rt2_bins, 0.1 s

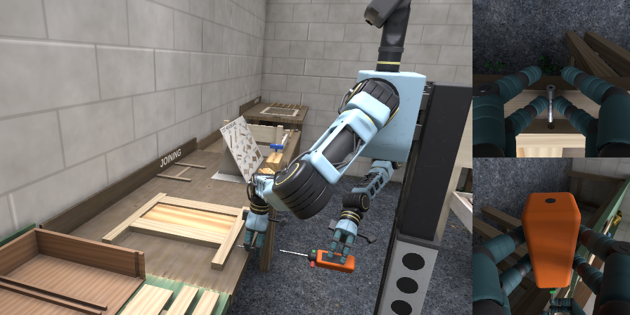R 95 168 808, 11 82 -56, -10 57 82, 34, tips 18 -25 130, 19 25 131, -19 26 131, -19 -25 131. L 341 215 801, 6 1 -100, -17 99 0, 19, tips 19 18 131, 19 -18 131, -19 -11 130, -19 10 129. Base. Camera 52 1021 1376, 39 -87 -31, -90 -43 4

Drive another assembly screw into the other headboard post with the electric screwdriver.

0 128 128 128 128 128 128 211 128 128 128 128 128 128 128 128 128 128 128 128 128 128 128 128 128 128 210 128 128 128 128 128 128 128 128 128 128 128 128 128 128 128
